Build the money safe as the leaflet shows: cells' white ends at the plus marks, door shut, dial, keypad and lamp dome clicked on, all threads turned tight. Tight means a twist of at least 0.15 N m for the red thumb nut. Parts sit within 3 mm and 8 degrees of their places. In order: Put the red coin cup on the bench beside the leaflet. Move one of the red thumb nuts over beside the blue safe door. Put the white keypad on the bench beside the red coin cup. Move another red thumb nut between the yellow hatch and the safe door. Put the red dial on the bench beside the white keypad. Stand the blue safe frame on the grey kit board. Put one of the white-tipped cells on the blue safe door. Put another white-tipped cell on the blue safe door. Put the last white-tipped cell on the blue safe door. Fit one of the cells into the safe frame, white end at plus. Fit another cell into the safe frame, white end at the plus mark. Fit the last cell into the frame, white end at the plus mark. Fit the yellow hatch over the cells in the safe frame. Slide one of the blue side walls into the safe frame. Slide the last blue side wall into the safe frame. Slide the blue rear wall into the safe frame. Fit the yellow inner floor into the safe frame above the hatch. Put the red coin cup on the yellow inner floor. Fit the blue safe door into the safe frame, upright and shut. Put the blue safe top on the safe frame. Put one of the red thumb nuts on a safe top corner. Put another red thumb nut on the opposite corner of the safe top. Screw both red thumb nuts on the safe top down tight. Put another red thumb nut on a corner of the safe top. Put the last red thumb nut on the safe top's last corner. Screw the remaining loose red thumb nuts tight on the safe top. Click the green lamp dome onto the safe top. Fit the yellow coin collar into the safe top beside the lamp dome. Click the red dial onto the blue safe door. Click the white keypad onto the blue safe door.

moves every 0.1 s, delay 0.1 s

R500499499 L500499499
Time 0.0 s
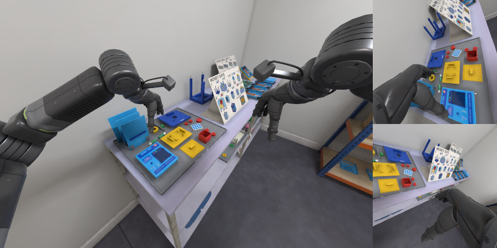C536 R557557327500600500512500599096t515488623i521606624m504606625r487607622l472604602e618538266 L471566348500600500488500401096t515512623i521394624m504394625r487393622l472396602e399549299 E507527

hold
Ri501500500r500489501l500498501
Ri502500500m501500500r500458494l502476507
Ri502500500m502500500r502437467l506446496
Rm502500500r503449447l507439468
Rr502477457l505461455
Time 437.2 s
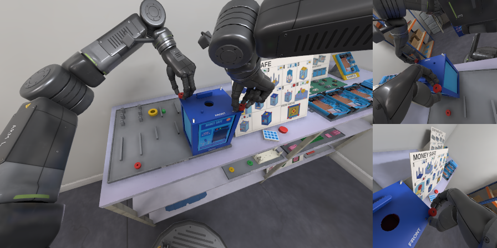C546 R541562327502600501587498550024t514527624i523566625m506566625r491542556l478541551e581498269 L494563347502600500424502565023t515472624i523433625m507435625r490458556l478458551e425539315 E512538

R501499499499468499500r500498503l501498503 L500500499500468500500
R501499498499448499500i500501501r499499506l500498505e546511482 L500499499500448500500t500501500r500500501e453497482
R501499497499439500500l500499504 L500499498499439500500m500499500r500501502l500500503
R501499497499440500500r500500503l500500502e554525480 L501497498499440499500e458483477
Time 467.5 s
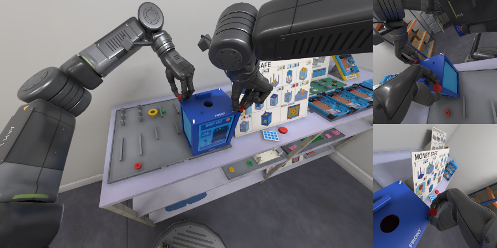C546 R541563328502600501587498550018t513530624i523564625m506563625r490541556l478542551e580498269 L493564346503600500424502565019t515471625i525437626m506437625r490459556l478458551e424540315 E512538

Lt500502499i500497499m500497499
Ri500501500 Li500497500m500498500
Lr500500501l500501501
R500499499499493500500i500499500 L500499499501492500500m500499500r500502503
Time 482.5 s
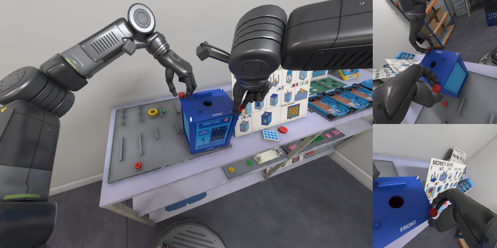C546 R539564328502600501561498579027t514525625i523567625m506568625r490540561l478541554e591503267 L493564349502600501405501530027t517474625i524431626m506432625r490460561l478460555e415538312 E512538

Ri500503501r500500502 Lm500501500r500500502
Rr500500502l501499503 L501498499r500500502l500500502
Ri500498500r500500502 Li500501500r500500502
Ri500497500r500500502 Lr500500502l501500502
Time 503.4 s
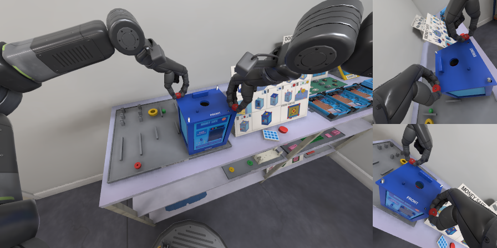C546 R537563328501600500471500596015t515532624i524561625m505562625r490543556l478542551e611516261 L491563347502600501420502440014t516468624i523440625m507437625r490457556l478458551e400528301 E512538

R501500499501508500500 L500499499500509500500
R501499499500515500500 L500499499500515500500
R501499499500518500500 L500499499500518500500
R501499499500520500500e486486504 L500499499500520500500
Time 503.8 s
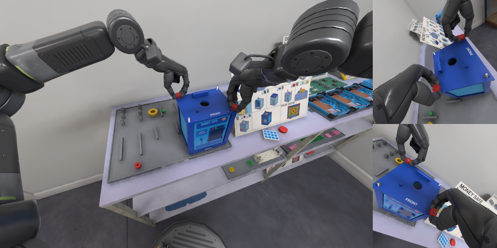C546 R537563328501600500481500598015t514532624i525560625m505563625r490543556l478542551e609515262 L491563347502600500414502448014t517468624i523440625m507438625r490457556l478458551e400530302 E512538

R501499498500520500500 L501499498501520500500
R501499498500520500500 L501499498501520500500
R502499499500520500500 L501499498500520500500t495469486
R502499499500520500500t508526490i496488495 L501499498500520500500
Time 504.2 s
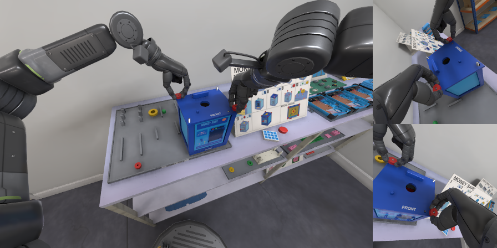C546 R537564328501600500507500600013t510533623i525559624m505563625r490543556l478542551e604510263 L491564347502600501404502472013t522468624i523439625m506440624r490457556l478458551e402533304 E512538

R502499499500520500500t510528489i496487495 L501499498500520500500t491469486m499513494e511505508
R502499498500520499500t511529488m500481492 L501499498501520500500
R502499498500520499500t513530488 L500499498501521500500t488471487i497518493
R502499499500520500500t515530487m500481491e481491506 L500499498500521501500
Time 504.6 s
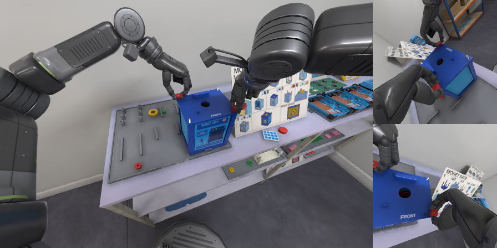C546 R537564328501600500532500595012t506533623i524557624m505563625r490543556l478542551e598507266 L491564348502600500400502498011t524465623i524439625m504440624r490457556l478458551e405536307 E512538

R503499499500520500500 L500499498500520501500t486473487
R503499499500520500500t518531487 L501499498500519501500e516500508
R503498498500514500500t520531487 L501499498500513500500t484474487
hold
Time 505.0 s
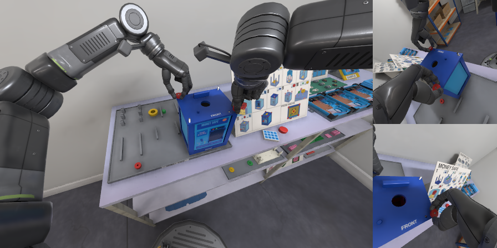C546 R537564328501600500555499583012t504533623i523555623m507563625r490543556l478542551e591503268 L491563347502600500403502523010t524464623i524439625m504440624r490457556l478458551e411537309 E512538

Rt522532486 L500499498500502501500
Rt516525492i498493497m499485494 L500501497t490479491i498514495m501511495
Rt506509498i499498499m500495498 L500500498t495493498i500505499m501504499
Rt500499500i500501500m500501500 L500500498t500501500i500499500m500499500
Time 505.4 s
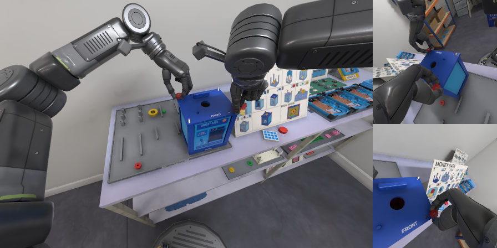C546 R537564328501600500559499581012t504532623i524555623m507563625r490543556l478542551e590503268 L491564347502600500404502528010t524464623i524439625m503440624r490457556l478458551e412537310 E512538

Rt500499500m500501500 Lt499502500i499499500m500498500
Rt501498500i500502500m500502500 Lt498502500i499499500m500498500
Rt501498500i500503500m500502500 Lt498502500i499499499m500497500
Rt503495500i500507500m500505499r500499501l500499501 Lt496506500i500496499m501495500r500501501l500501501
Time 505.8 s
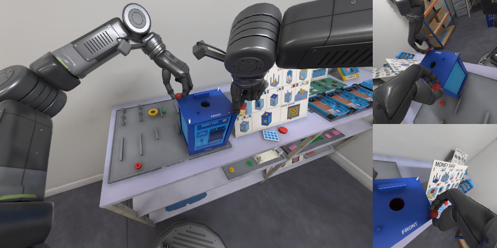C546 R537564328501600500560499580016t503530623i524556624m507565626r490543556l478542551e590503268 L491564347502600500404502529014t526466623i524436626m503438624r490457556l478458551e412537310 E512538

Rt507496501i500509501m500503500r500499502 Lt492507501i500496500m501493501r500501502
R501499498t509498501i499509501m499500500r500498506l500499504 Lt490507501m503494501r500502506l501502505
Rt508500501i499505501r500499504l501497505 Lt494503501i500499500m502499501r500501504l501501504
Ri500501501r500497504l501498506 Lm502502500l501502504
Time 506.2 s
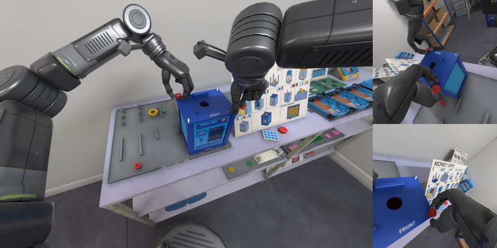C546 R538563328501600500560499580027t509526624i524566624m507569626r490542558l478541552e590503268 L491564347501600500404501529027t518473624i524432626m504431625r490459558l478460553e412537310 E512538

Rr500499505l501500503 Lt499499500m501502500r500502503l500500504
Rt501500500l500501503
Rt501500500r500501503l501500502 Lr500501503
Ll501500501
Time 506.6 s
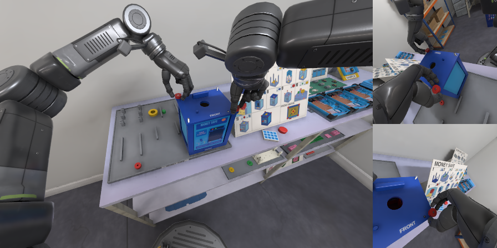C546 R537563328501600500560499580026t514526624i524567625m506567625r490540564l478540558e590503268 L491564347501600500404501529026t515474624i524432625m506432625r490461563l478461558e412537310 E512538

Rr500500501
Lr500499501
Lr500499501
Lr500499501
R500500499
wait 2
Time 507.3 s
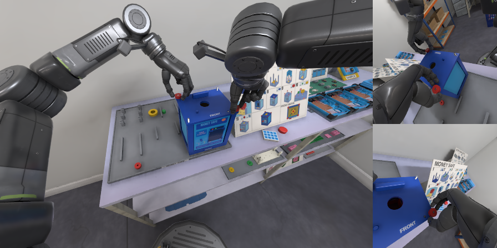C546 R537564328501600500560499580026t515526624i524567625m506567625r490540566l479539559e590503268 L491564347501600500404501529026t515474624i524432625m506432625r490460566l479461559e412537310 E512538

hold
R501498498500497500500 L501498500500497500500
R500497498500490500500 L501498500500490500500
R500497499500472500500 L501498500500472500500
R500498499500455500500e539519486 L500498499500455500500e472488483
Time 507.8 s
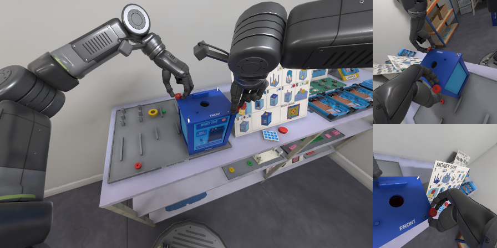C546 R537563328501600500552499585026t515526624i524567625m506567625r490540566l479539559e591503268 L491564348501600500402501520026t515474624i524432625m506432625r490460566l479461559e411537310 E512538

R501499498500447500500 L501498498500447499500
R502499498500446500500 L501498498500447499500e481472479
R502499499500455500500 L501499499500455499500
R502500500501466500500i500498500m500499500e520520493 L501499499500466499500t500499500m500501500
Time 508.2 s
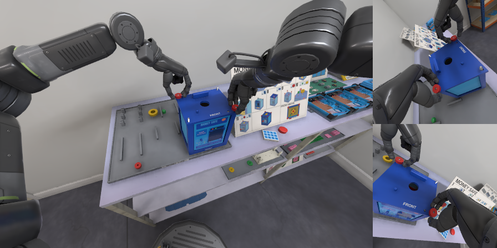C546 R537563328502600500487500599026t515526624i524567625m506567625r490540566l479539559e606512263 L491563348501600500411501454026t515474624i524432625m506432625r490460566l479461559e401530303 E512538

R500499500501480501500t500504500i500495500m500495500 L501499499500480499500t500495500i500504500m500505500
R500499499500491501500i500495500 L500499499500491500500
Rt500504500i500494500m500495500 Lt500498500i500504500m500505500
Rt500499500i500499500m500495500 Lt500501500i500504500m500500499
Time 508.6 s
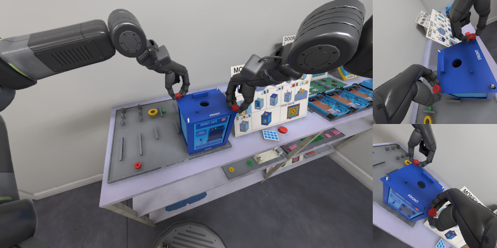C546 R537563328501600501463500593020t514529624i524563626m506563626r490540566l479539559e612518261 L491564348502600501425502433021t515471625i524436625m506436625r490460566l479461559e400525300 E512538

Rt501508498i499495498m500496498r500500499 Li500504500m500500499
Rt503521493i498489496m500491495r500500497l500500498 Li500504501
Rt504532487i497484494m499486492l500500497 Lt500496499i500501500
Rt504532487i497483494m499486493r500500497 Lt501486497i499504498m500505499r500500498l500500499
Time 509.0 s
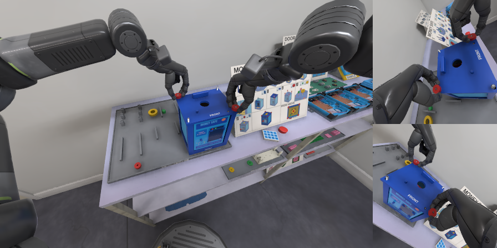C546 R537563328501600500463500593016t514530624i524562625m506561625r490540564l479539558e612518261 L491564348502600501425502433020t515473625i524439626m506436625r490460566l479461559e400525300 E512538

Rm499485493r500500497l501501497 Lt501482495i499506497m500507498r500500497l500500497
Ri497482493r500500497 Li499507497
Rr500500497l501501498 L500499499t502482494i498509497m499509496r500500497l501500497
R500499499r500500497l500500498 Lt502479492i498510496m499511495r500500497
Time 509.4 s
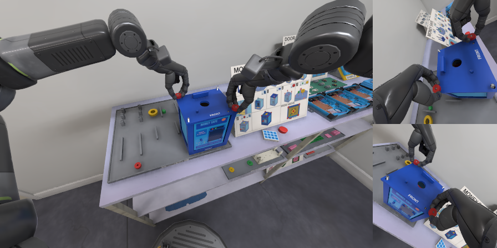C546 R537563328501600501463500593015t513531624i524561625m505561625r490540560l479540555e612518261 L491564348502600501425502434016t515469624i524439625m506436625r490460562l479461556e400525300 E512538

Lt502478492l501499498
R500500499500501500500r500501498l500500498 L500500499500501500500r500500497l500499498
Ll500500498
R500501499500502500500 L500500499500501500500r500499497l500500498
R500501499500507500500t506531486r499501499l500501499 L500500499500506500500
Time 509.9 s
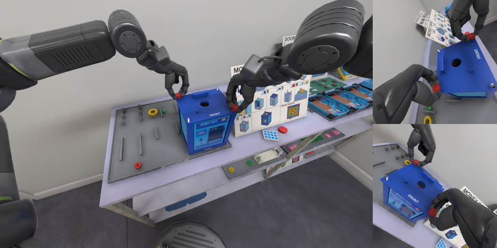C546 R537563328501600501464500593015t513531624i524561625m505561625r491541558l479540552e612518261 L491564348502600501425502434015t515469624i524440625m506437624r490460559l479460553e400525300 E512538

R500500499500513500500 L501500499501513500500
R500500499500518500500 L501500499501518500500t502478492i498511497r500499499l500499499
R500500499501519499500t508531487r500501499l500501499 L500500499500520500500t502474490i498512496m500512495
R500500499501520499500 L500500499500520500500t501471488i498514495m500514494r499499499l500499499
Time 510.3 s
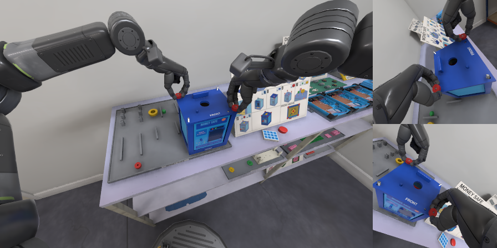C546 R537563328501600501481500598014t510532623i524560625m505561625r490541557l478541551e610516262 L491564348502600501415502448015t517469624i524440625m506437624r490459557l479459552e400527301 E512538

R501500499500520500500 L501500499500520500500t500470487i497515494r499499499l500499499
R501500499500520500500t512531487r500501499e485486504 L501500499500520500500
R501500499500520500500 L501500498500520500500t497471487r500499499
R501500499500520500500t515531486 L501499498501520500500t496471487i498516494
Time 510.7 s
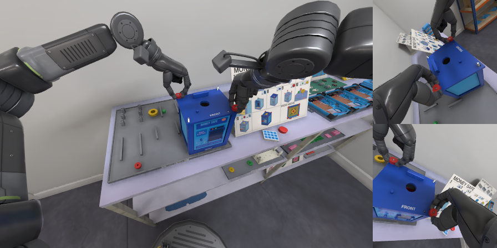C546 R537563328501600501510499600013t507532623i525559625m504561625r490543556l478542551e603509263 L491564348502600501403502475013t521467624i522439625m506439624r490458556l478458551e402532304 E512538

R501500499500520500500 L501500498501520500500e509504507
R501500499500520500500 L501500498500520501500t493471487r500499500
R501500499500521500500t516531487 L500500498500520501500
R502500499500521500500 L501500498500520501500t489472487i499517493
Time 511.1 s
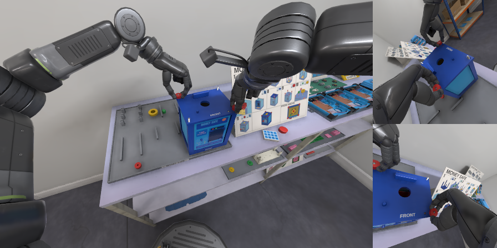C546 R537563328501600501532499595013t510533623i525558624m504562625r490543556l478542551e599507265 L491564348502600501400502498012t524467623i522438625m506440623r490457556l478458551e405533306 E512538

R502500499500520500500m501483492 L500499498501520500500
R502500499500515500500 L500499498500515500500t487473488
R502499499500508500500t515531486 L500499498500508500500t486474488i497514495
L501499498500503501500
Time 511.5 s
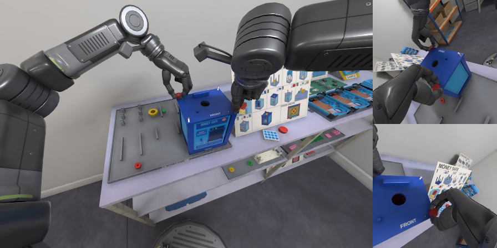C546 R537563328501600501552499585013t509532623i525557624m506563625r490543556l478542551e593504268 L491564348503600501402502520010t525465623i524440625m505440624r490457556l478458551e409536308 E512538

Rt515528489i496488495m499483492 Lt489477490i498512495m500511495
Rt508513496i498495498m500492497 Lt494490497i500506498m500505498
Rt500499500i500501500m500500501 L500498498t500501500i501500500m501500500
Rm500501500 Li500499500m501499500
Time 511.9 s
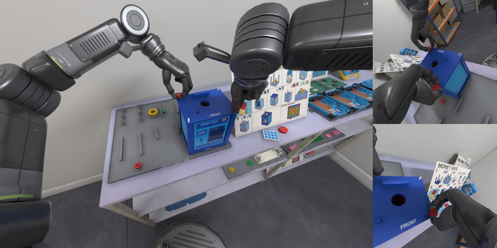C546 R537563328501600501553499585014t509532623i525557624m506563625r490543556l478542551e592504268 L491564348502600501402502521010t525465623i524440625m504439624r490457556l478458551e410536309 E512538

Rt501499500i500502500m500501500 Lt499502500i499498500m501498500
Rt501499500i500502500m500502499 Lt498502500i499498500m500497500
Rt501497500i500504500m500504500 Lt498504500i500497500m500496500
Rt504495501i500507501m500505500r500499504l500498504 Lt498503500
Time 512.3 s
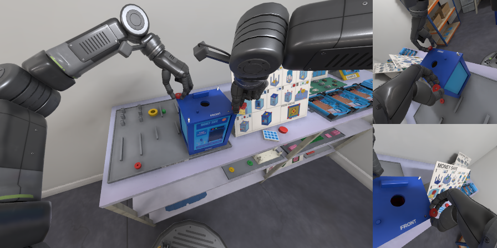C546 R537563328501600501554499584019t509529623i526560624m506565625r490543556l478542551e592504268 L491564348502600501402502521016t526467623i524437625m505436624r490457556l478458551e410536309 E512538

Rt505497501i499508501m500502500l500499503
Ri498506501m500499500r500498507l501498506 Lt496502501i500499500r500501502l500501501
Rt503500500i498502500r500499504l501499503 Lt495503501i500499500m501500501
Rt502501500m500499500r500500502l500500502 Ll500501501
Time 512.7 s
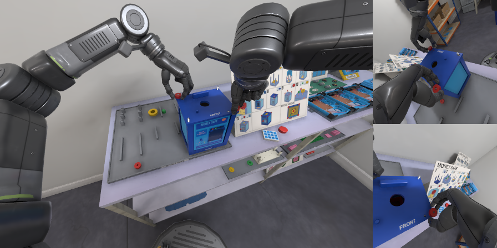C546 R537563328501600501554499584028t513526624i524568625m506568625r490541561l478540556e592504268 L491564348502600501402502521021t523471623i524435625m505434624r490457557l478459551e410536309 E512538

Ri500499500r500500502l500500502 Lt498501500r500500502l500500501
Rr500499503 Lt498501500i499499500l501502503
Lt497501500m500499500r500503504l501501505
Rr500500502l500500502 Lt496501500r500503504
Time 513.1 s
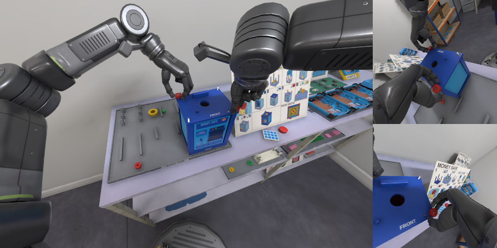C546 R537563328501600501553499585026t515526624i524567625m506567625r490540565l478539558e592504268 L491564348502600501402502521024t519473624i524434625m506434625r490458559l478460554e410536309 E512538

R501498499500499500500 L501499499500499500500i500499500r500502504l500500502
R501497499500496500500 L501498499500496500500t498501501l500500502
R501496498500489500500l501500500e509501494 L501497499500488500500r500500502
R501497498500472500500e524509489 L501497499500471500500e482490488
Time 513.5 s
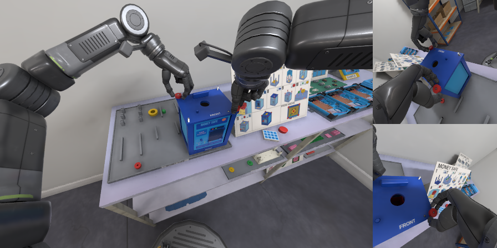C546 R537563328501600500550499586026t515526624i524567625m506567625r490540566l478539560e593504268 L491564348502600501402502518026t516474624i524433625m506433625r490461564l478461558e410536309 E512538

R501498498500456499500 L500498498500456500500r500499502l501500501
R502499498500448500500 L501498498499449499500
R502499499500449500500e536530488 L501499498499450499500l500500501e486477483
R502500500500460500500 L501499499500461499500
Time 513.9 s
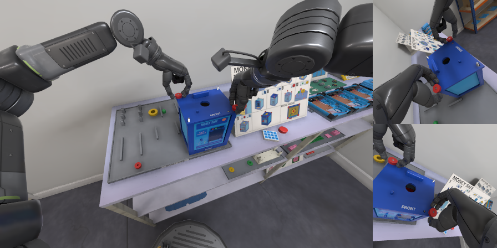C546 R537563328502600500496500600026t515526624i524567625m506567625r490540566l479539559e605511263 L491563348501600501407501462026t515474625i524433625m506433625r490460566l479461559e402531303 E512538

R501500500500472500500t500502500i500497500m500497500 L501499499500472499500t500496500i500502501m500502501
R499500499500485500500t500504500i500495500m500495500 L500500499500485499500t500494500i500504501m500504501
Ri500495500m500495500 L500499499t500494500i500505500
Rt500504500i500495500m500495500 L500499499500499500500t500499500i500507500m500506500
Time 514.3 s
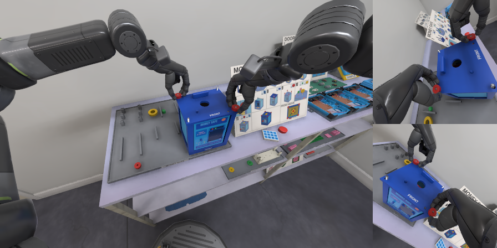C546 R537563328502600501463500593020t515529624i524564625m506564626r490540566l479539559e611518261 L491564348502600501425502434021t515471625i524435626m506436626r490460566l478461559e400525300 E512538

Rt501500500i500499500m500499500 L500499499t500500499i500507499m500501499
Rt502512496i499494498m500494497r500500499l500500499 Lt500496499i500502499m500502499
Rt503525491i498488495m499489494r500500497l500500497 Lt501482495i499505498m500507497r500500499l501500499
Rt504533486i497484494m499485492 Lt502473491i498509496m500512495r500500497l501500497
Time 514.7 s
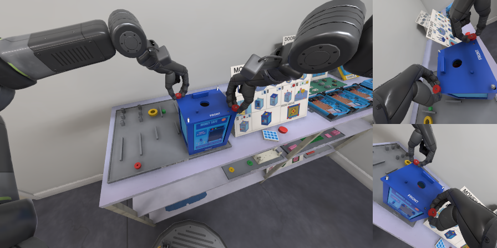C546 R537563328502600501463500593017t515530624i524563625m506562625r490540565l479539559e612518261 L491564348502600501425502434018t515471625i524439625m506437626r490460566l478461559e400525300 E512538

Rt504531487i497484494r500500497 Lt503473490i498511496m500512495
Rt505531487i497484494m500485493r500500497l501501498 Lt503475491r500500497
Rl501501498 Lm499513494r500500497l500500498
Rr500500497l500501498 Ll501500498
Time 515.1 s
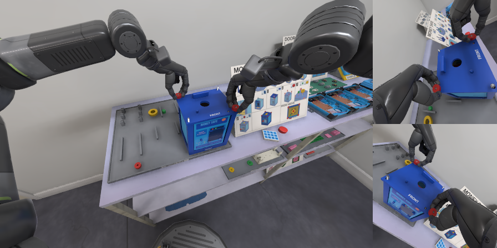C546 R537563328502600501463500593015t514532624i524562625m506561625r490540562l479540556e612518261 L491564348502600501425502434015t515469624i524440625m506437625r490460562l479460556e400525300 E512538

R500499499500501500500 L501499499500501500500m500512495r500500497l501499498
R500500499r500500497l500500498 L500500499r500500497l500499498
R500500499500503500500 L500500499500502500500
R500500499500508501500r500501498l500501498 L501500499500508500500t503472489i497512495m499514494r500499498l500500498
R500500499500515500500 L501500499500515500500l500499498
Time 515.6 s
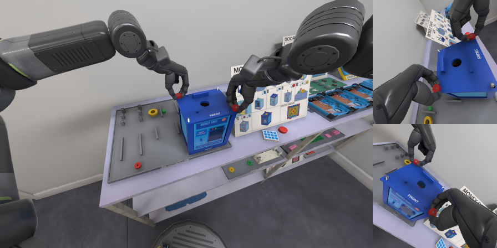C546 R537563328502600501465500594015t514531624i524562625m506561625r491540558l479541553e612518261 L491564348502600501424502435015t515469624i524440625m506437625r490460559l479459553e400525300 E512538

R500500499501519500500 L501500499500519500500t503469487i497514495m499515493r499499498
R500500499501520500500r499501499l500500499e488485502 L500500499501520500500t503466485i498515494m500516493r499499499
R501500499500520500500 L501500498501520500500i498516494m501515493
R501500499500519500500t510531487r499501499 L501500498500520500500t500467485r500498499
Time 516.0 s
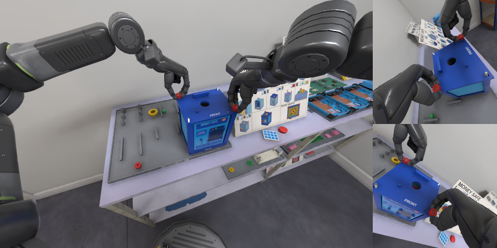C546 R537563328501600501486499599015t511532623i524561625m506562625r490541557l478542552e609514262 L491564348502600501412502453014t518468624i523440625m505439625r490459557l478458551e401529302 E512538

R501500499500520500500 L501500498500520501500t498467486e505506505
R501499499500520500500t514531487r500501499 L501500498500520501500
R502499499500520500500 L501499498501520501500t495468485
R502500499500520500500t517531486m498482492 L501500498500520500500
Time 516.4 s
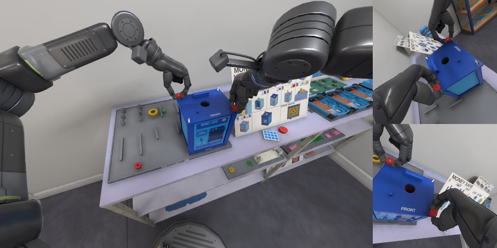C546 R537563328501600501512499599014t507532623i524559624m507563625r490542556l478542551e603509264 L491564348502600501403502477013t522467624i524439625m506439625r490457556l478458551e403531304 E512538

R502499499501520500500 L501500498500520500500t492469485i497517493
R501499499501520500500t519531486m499484492e481489506 L500499498500520500500
R500499499500520500500t520531486i496486494m501486493 L500499499501520501500t490470486i497515494
R501499499500519500500 L501499499501519501500
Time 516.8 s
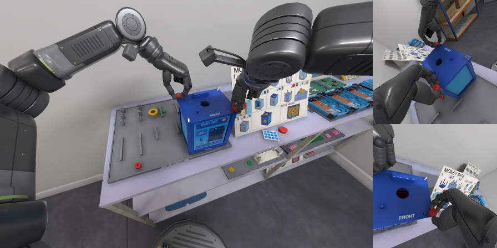C546 R537563328501600501537499593012t506533623i525559624m504560624r490543556l478541551e597506266 L491564348502600501400502504010t523465624i524441625m506439625r490457556l478458551e406534307 E512538

R501499499500514500500 L501499498500513500500
Lt486471486
hold
Rt512524490i497489496m500487494 Lt491477491i497511496m500510496
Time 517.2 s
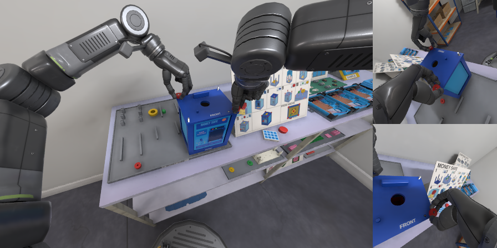C546 R537563328501600501553498585014t512532623i525559624m505562625r490543556l478541551e592504267 L491564348503600501402502521009t525465623i525441625m506440625r490457556l478458551e410536309 E512538

Rt504509498i499496499m500496498 Lt495493498i499504499m500504499
Rt500499500i500501500m500501500 L500498498t500501500i500499500m500499500
Rt500499500m500501500 Lt500501500i501499500
Rt501499500i500502500m500501500 Lt499502500i500499500m501498500
R501499499t501498500i500503500m500502500 Lt498502500i500498500m501497500
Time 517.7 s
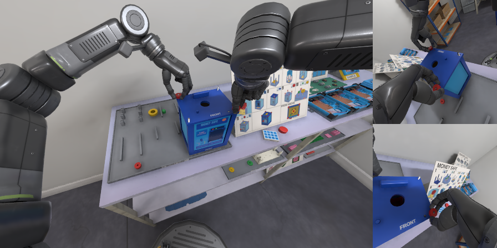C546 R537563328501600501554498584017t511530624i525561625m505563625r490543556l478541551e592504267 L491564348502600501402502521013t527466624i525439625m505439625r490457556l478458551e410536309 E512538

Rt501497500i500504500m500504500 Lt497506500i500495500m500495500r500501501l500501501
Rt501496500i499504500 Lt492507501i500495500m500495500r500500503l500502504
Rt501497500i499502500m500502500r500500501l500500501 Lt490506501i499496500r500501504l500501503
Rt502499500r500500503l500500503 Lt493502500m501499500r500502507l501502503
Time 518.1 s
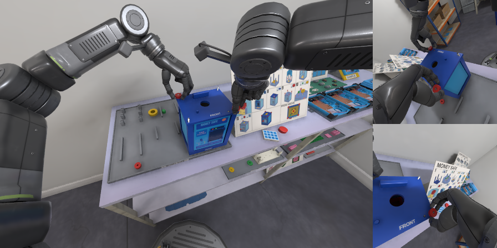C546 R537563328501600501554499584024t512527624i525565625m505567625r490543556l478541551e592504268 L491564348502600501402502521023t523472624i525435625m506433625r490458557l478460553e410536309 E512538

Ri499501500m501500500r500499503l500499503 Lt496500500l501501504
Rt502501500r500498506l501498506 Lr500501505
Rt502501501i500501501r500500504l501499503 Lr500500502l500499503
Rr500500504l500500503 Lr500500502l500500502
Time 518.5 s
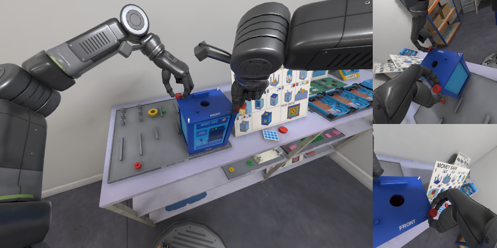C546 R537563328501600501554499584026t514526624i524566625m506567625r490541560l478540555e592504268 L491564348502600501402502521026t516474624i524433625m506432625r490460564l479461558e410536309 E512538

Rr500500502l500500502 Lr500500501
Rr500500502
R501498498500498500500r500500502 L501498499500498501500
R501497498500495500500l501500501 L501497499500495500500e497495497
